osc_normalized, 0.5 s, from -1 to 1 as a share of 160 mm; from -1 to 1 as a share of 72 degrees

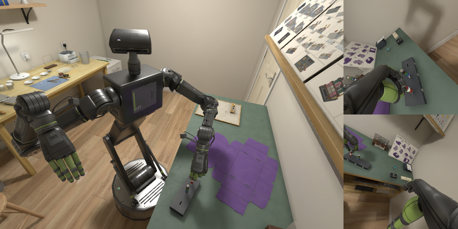R 257 -441 341, 0 0 -100, 100 0 0, 96, tips 15 -12 123, 21 106 124, 4 106 125, -13 107 122, -28 104 102. L 499 -27 97, 1 0 -100, -49 87 0, 3, tips 18 -40 123, 23 -60 126, 6 -55 124, -10 -41 57, -22 -41 52. Base. Camera 724 -485 835, -53 60 -60, 72 69 6

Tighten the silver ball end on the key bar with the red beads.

[0.000, 0.000, 0.000, 0.000, 0.000, 0.000, -1.00, 0.000, 0.000, 0.000, 0.000, 0.000, 0.000, 0.000, 0.000, 0.000, 0.000, 0.000, 0.000, 0.000, 0.000, 0.000, -0.003, -0.003, -0.005, 0.003, 0.005, -0.332, 1.00, -0.014, 0.011, 0.006, 0.003, -0.005, -0.002, 0.000, -0.013, 0.011, 0.004, -0.006, -0.004, 0.000, 0.000, 0.000, 0.000, 0.000, 0.000]
